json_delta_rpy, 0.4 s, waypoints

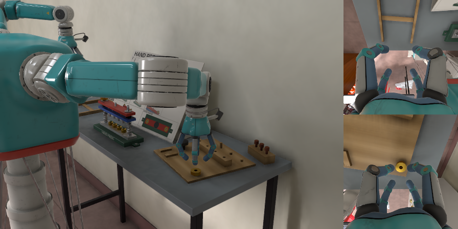R 360 -424 66, 1 0 -100, -72 -69 -1, 41, tips 0 -27 123, 27 0 123, 0 27 123, -27 0 123. L 334 367 219, 0 -1 -100, 70 -71 0, 67, tips 0 40 123, 40 0 123, 0 -40 123, -41 0 123. Base. Camera -266 -1102 506, 59 74 -32, 78 -62 -1

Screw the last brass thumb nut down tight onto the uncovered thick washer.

{"right": {"position": {"x": 0.1, "y": -1.2, "z": -43.9}, "rotation": {"roll": 0.1, "pitch": 0.0, "yaw": 0.3}, "thumb": {"thumb_x": 0.0, "thumb_y": -0.1, "thumb_z": 0.0}, "index": {"index_x": 0.1, "index_y": 0.0, "index_z": 0.0}, "middle": {"middle_x": 0.0, "middle_y": 0.1, "middle_z": -0.1}, "ring": {"ring_x": 0.1, "ring_y": 0.0, "ring_z": 0.0}}, "left": {"position": {"x": 0.0, "y": 0.2, "z": 0.0}, "thumb": {"thumb_x": 0.0, "thumb_y": -0.1, "thumb_z": 0.0}, "index": {"index_x": 0.8, "index_y": 0.0, "index_z": 0.0}, "middle": {"middle_x": 0.0, "middle_y": 0.2, "middle_z": 0.0}, "ring": {"ring_x": -0.2, "ring_y": 0.0, "ring_z": 0.0}}}
